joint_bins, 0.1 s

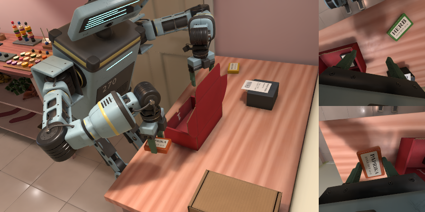R joints 112 46 -74 104 90 -103 43, 501 -234 980, 0 0 -100, -26 97 0, 58. L joints 124 44 -88 113 97 -94 42, 462 187 988, 1 0 -100, 46 89 0, 87. Torso joints 404. Base. Camera 1003 -760 1672, -53 61 -59, 81 56 -15

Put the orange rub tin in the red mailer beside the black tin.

128 114 127 123 127 128 145 119 127 145 130 136 128 127 101 202 129 128 128 128
